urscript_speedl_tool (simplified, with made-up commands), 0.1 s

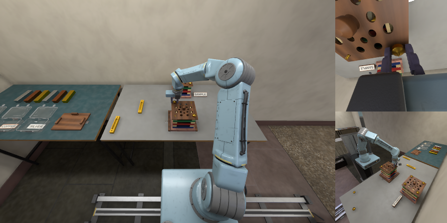R 64 552 584, 0 100 -1, -100 0 1, 28. Base. Camera 713, 0 75 66, 100 0 0

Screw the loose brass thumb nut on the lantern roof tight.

speedl(in_tool([0.000, 0.000, 0.000, 0.00, 0.00, 0.00]), a=5)
rq_move(204)
set_base([0.000, 0.000, 0.00])
